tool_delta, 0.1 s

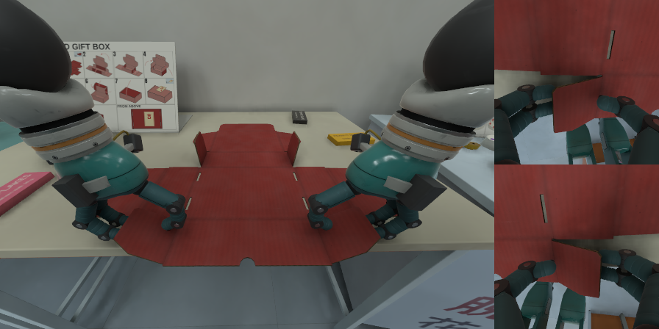R 150 229 152, -14 99 0, 99 14 1, 48, tips 0 -33 129, 12 32 131, -12 32 131. L -151 230 152, 15 99 0, 99 -15 1, 48, tips 0 33 130, 12 -32 131, -12 -32 131. Base. Head 0 35. Camera 244, 0 57 82, 100 0 0

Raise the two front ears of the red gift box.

R500480488507500500499t500500500i500500500m500499500 L500520487493500500499t500500500i500500500m500500500 B500500500
